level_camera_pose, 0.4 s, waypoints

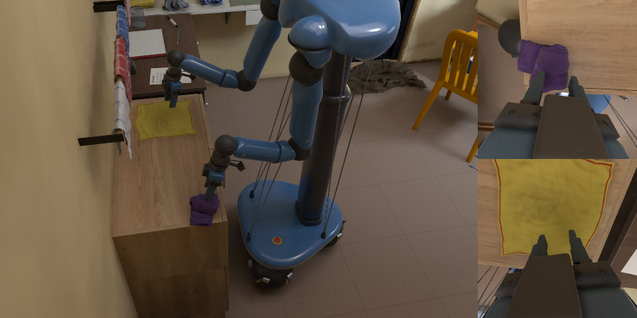R -302 1241 1613, -20 98 -7, -50 -4 87, 45. L -103 1248 1085, -29 95 -8, -4 7 100, 50. Base. Camera 2124, 1 71 71, 100 -1 0
R425810653480598493450496587045 L474812521471595492496507600050 B500500500

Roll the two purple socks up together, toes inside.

L475812522470595490495508600050
